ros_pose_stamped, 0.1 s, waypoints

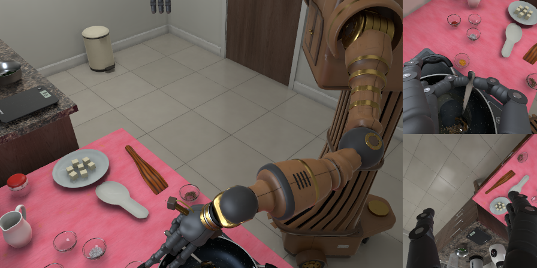R 665 31 529, 0 0 -100, 0 100 0, 126, tips 0 -75 145, 23 74 147, 0 74 147, -23 74 147. L 596 699 187, 68 -15 -72, -20 -98 3, 6, tips 0 14 128, 23 -86 141, 0 -9 131, -23 -85 142. Camera 488 1209 921, 4 -78 -63, -100 -4 -1
right_pose: {position: {x: 0.6648, y: 0.0312, z: 0.5286}, orientation: {x: -0.001, y: -1.000, z: 0.000, w: 0.000}}
right_gripper: {position: 0.1261}
right_thumb: {thumb_x: 0.0000, thumb_y: -0.0753, thumb_z: 0.1451}
right_index: {index_x: 0.0230, index_y: 0.0736, index_z: 0.1467}
right_middle: {middle_x: 0.0000, middle_y: 0.0736, middle_z: 0.1467}
right_ring: {ring_x: -0.0230, ring_y: 0.0736, ring_z: 0.1467}
left_pose: {position: {x: 0.5964, y: 0.6988, z: 0.1869}, orientation: {x: 0.924, y: -0.087, z: 0.370, w: 0.049}}
left_gripper: {position: 0.0055}
left_thumb: {thumb_x: 0.0000, thumb_y: 0.0140, thumb_z: 0.1285}
left_index: {index_x: 0.0230, index_y: -0.0856, index_z: 0.1414}
left_middle: {middle_x: 0.0000, middle_y: -0.0092, middle_z: 0.1309}
left_ring: {ring_x: -0.0230, ring_y: -0.0852, ring_z: 0.1418}

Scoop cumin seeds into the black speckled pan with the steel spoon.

right_pose: {position: {x: 0.6654, y: 0.0296, z: 0.5273}, orientation: {x: 0.000, y: -1.000, z: 0.000, w: 0.000}}
left_pose: {position: {x: 0.5864, y: 0.6961, z: 0.2044}, orientation: {x: 0.895, y: -0.114, z: 0.425, w: 0.065}}
left_gripper: {position: 0.0000}
left_thumb: {thumb_x: 0.0000, thumb_y: 0.0120, thumb_z: 0.1284}
left_index: {index_x: 0.0230, index_y: -0.0861, index_z: 0.1407}
left_middle: {middle_x: 0.0000, middle_y: -0.0023, middle_z: 0.1259}
left_ring: {ring_x: -0.0230, ring_y: -0.0851, ring_z: 0.1419}
